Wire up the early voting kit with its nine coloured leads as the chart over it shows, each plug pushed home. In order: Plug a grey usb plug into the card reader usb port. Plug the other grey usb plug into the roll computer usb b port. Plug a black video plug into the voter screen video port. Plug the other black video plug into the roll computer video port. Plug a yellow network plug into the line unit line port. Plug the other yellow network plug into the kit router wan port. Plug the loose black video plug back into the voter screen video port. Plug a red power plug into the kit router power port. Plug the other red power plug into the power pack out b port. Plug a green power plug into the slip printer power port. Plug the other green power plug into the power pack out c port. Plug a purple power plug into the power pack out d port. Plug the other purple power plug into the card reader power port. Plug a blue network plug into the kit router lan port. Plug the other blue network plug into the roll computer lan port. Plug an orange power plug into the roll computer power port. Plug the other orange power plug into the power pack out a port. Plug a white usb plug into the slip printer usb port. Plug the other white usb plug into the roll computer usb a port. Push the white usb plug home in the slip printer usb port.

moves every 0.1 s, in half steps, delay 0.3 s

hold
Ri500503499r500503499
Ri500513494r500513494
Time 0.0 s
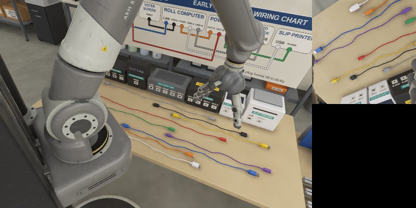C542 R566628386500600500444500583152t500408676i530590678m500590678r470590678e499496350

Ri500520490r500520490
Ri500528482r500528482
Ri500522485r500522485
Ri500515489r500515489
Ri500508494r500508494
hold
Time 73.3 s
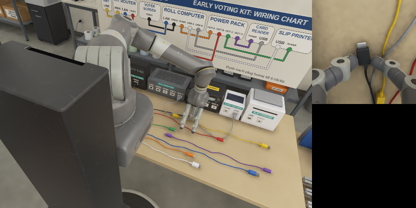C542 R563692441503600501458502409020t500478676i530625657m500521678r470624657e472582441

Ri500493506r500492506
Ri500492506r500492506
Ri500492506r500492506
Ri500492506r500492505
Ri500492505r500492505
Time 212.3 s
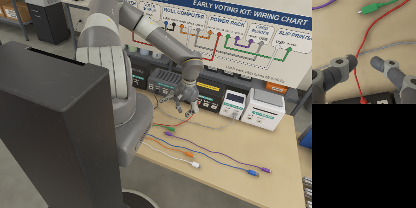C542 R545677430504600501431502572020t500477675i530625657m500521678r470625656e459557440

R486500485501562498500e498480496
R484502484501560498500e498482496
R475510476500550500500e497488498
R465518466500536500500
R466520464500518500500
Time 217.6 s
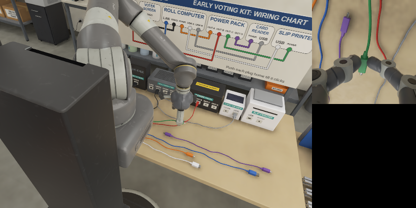C542 R541677417505600498511502599008t500483675i530596676m500515677r470600675e460549439

R609500483501454498500e585536500
R609500483501454498500e587538494
R609498483502454497500
R609498483502454497500
R609498483502454497500e590528475
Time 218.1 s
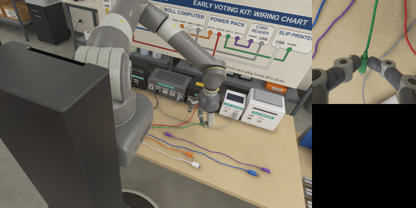C542 R570675413507600499470503595008t500483675i530595676m500515677r470600675e483559440

R609498483502454497500e589532469
R608498485502454497500e588530464
R609498483502454497500
R609500483502454497500
R608500485502456497500
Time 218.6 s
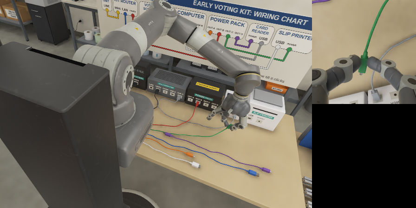C542 R601675408507600503431502572008t500483675i530595676m500515677r470600675e510567434

R597504494502462497500
R583512506502470497500
R559526527502482497500
R537538545501492498500
R524536553
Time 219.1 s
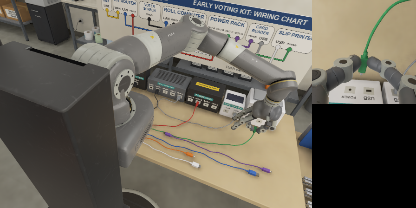C542 R630675405505600507407502537008t500483675i530595676m500515677r470600675e535574419

R520526548
R513514534
R508504523
R504500512
hold
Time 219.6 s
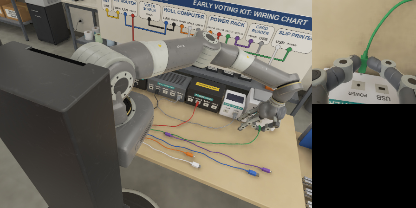C542 R642684416505600508404503528008t500483675i530595676m500515677r470600675e545583408

hold
R501500503
R502502508
R503502509501502498500
R505502511
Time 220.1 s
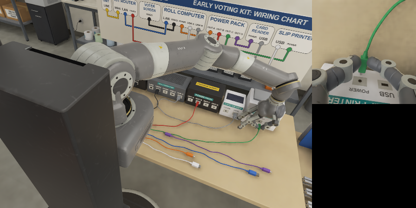C542 R643684418506600508404503528008t500483675i530595676m500515677r470600675e545583407

R504502512
R505500511
R505500511
R505500511
R503500509
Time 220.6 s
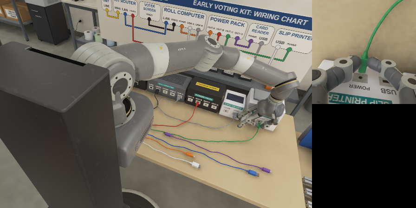C542 R643685421506599509404504529008t500483675i530595676m500515677r470600675e546584407

R503498507
hold
hold
hold
R503500507t500515494i500501500m500476489r500501499
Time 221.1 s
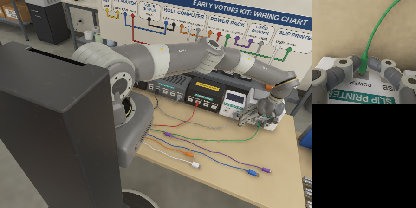C542 R644685423506599508404504529008t500483675i530595676m500515677r470600675e547585405

R503500509503498499500t500520491m500470484
R505500511504496498500i500499500m500469484r500500499
R504500515504496498500r500498501
R505500518506496499500r500496501
R505500521507496497500r500495502
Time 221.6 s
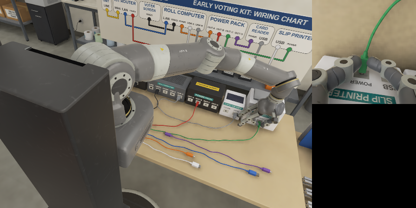C542 R645685423507599510404504527007t500485675i530596676m500514677r470600674e547585404

R507500522
R506500523504498498500
hold
hold
R502500511
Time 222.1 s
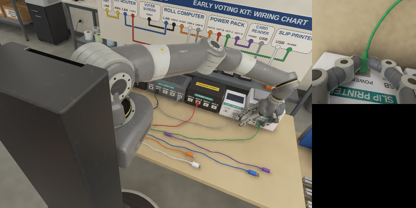C542 R646685424507599512403504525007t500485674i530594676m500515677r470595676e548585404

R501500503501502498500t500514494m500476489
R501500503t500505498m500491497
R501500503500500500500t500499500m500501500r500501500
Rt500498500m500502500r500501500
Rt500497500m500503500
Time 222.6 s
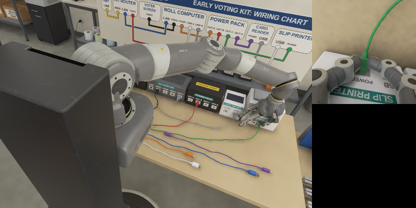C542 R646685424508599513403504525007t500485675i530594676m500515677r470595676e547585405

hold
Rt500498500i500502499r500502499
hold
Rr500502498
Rm500499500r500502498
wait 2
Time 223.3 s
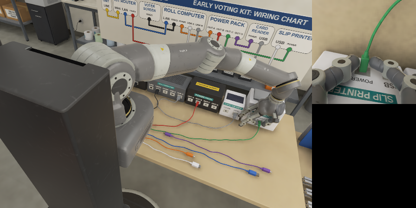C542 R646685424507599513403504524015t500481675i530596675m500519677r470596676e548585404

R499492497e494502505
R497484493r500501500
R491472484
R482462478500498500500t500499500i500508496m500501500r500507497
R457468478499488502500t500498500i500518490r500517491
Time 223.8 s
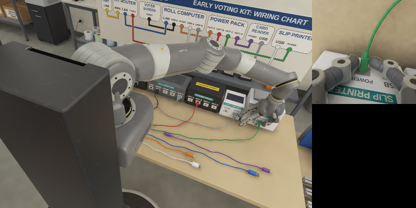C542 R646684424508599513403504524015t500481675i530596675m500518677r470597674e547585405

R431478484499478502500t500497501i500518490m500502501r500520488
R411490492497468501500i500515491r500517488
R397500497497462501500i500512492r500511491
R391502500496460502500i500509492m500501500r500507494e421486557
R391504500496458502500i500506495e418494552
